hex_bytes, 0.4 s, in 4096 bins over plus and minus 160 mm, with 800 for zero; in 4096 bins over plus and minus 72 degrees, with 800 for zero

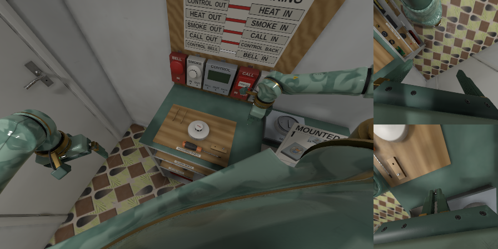R 294 531 362, 0 100 -2, 49 1 87, 8. L -341 462 149, 0 100 0, -92 0 -39, 110. Base. Camera 1513, 0 84 54, 100 0 0

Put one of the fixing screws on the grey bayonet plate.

41CB987F67FD7FD792FFF800800800800800800000800800800
